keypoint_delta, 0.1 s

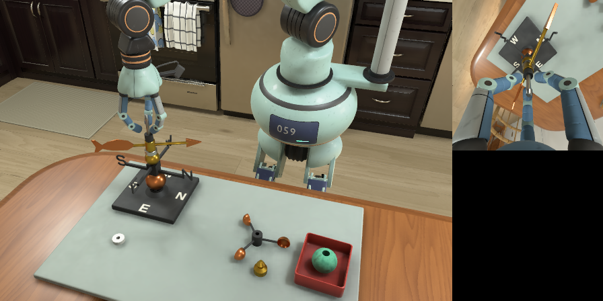R -187 488 775, 0 100 -1, -8 -1 -100, 23, tips 0 -19 146, 19 11 146, -15 9 146. Base. Camera 720, 0 59 81, 100 1 0

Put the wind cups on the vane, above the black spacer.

R501463499502500526498500474t500487500i509505500m487508500 B500500500
